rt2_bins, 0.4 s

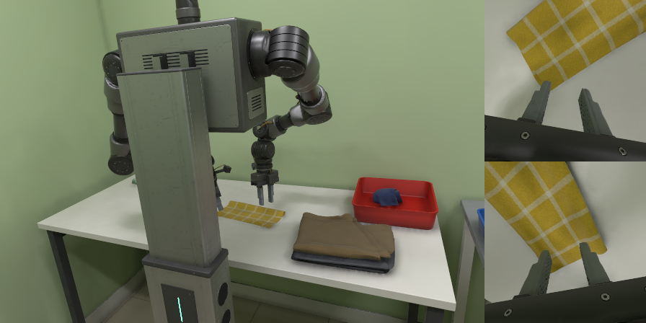R 383 -63 71, -12 -4 -99, 87 -48 -9, 40. L 314 116 69, 33 -8 -94, -79 -57 -23, 40. Base. Camera -789 -499 636, 87 39 -30, 39 -92 -8

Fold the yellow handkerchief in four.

0 138 136 128 122 129 73 162 129 116 127 122 138 160 163 128 128 128
